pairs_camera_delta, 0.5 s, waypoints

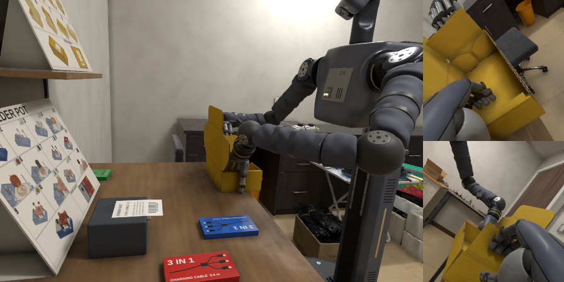R 65 16 1114, 6 87 -48, 14 -49 -86, 36, tips 15 21 124, 21 72 125, 4 72 125, -12 73 122, -27 75 110. L 83 144 913, -7 97 23, 25 24 -94, 70, tips 15 -4 124, 21 -90 125, 4 -89 125, -13 -89 121, -28 -91 108. Base. Camera 1133, 5 -97 -22

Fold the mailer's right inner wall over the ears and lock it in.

R: position x=-1 y=+24 z=-39 rotation rx=+8.5 ry=-2.8 rz=+0.7 grip=+1 thumb thumb_x=+0 thumb_y=+0 thumb_z=+0 index index_x=+0 index_y=+1 index_z=+0 middle middle_x=+0 middle_y=+0 middle_z=+0 little little_x=+0 little_y=+0 little_z=+0 | L: position x=+1 y=+10 z=+1 rotation rx=-1.4 ry=+0.3 rz=-1.1 grip=+5 thumb thumb_x=+0 thumb_y=+0 thumb_z=+0 index index_x=-1 index_y=+0 index_z=+0 middle middle_x=+0 middle_y=-10 middle_z=+2 ring ring_x=+0 ring_y=+0 ring_z=+0 little little_x=+0 little_y=+0 little_z=+0 | base forward=+0 left=+0 turn_left=+0.0
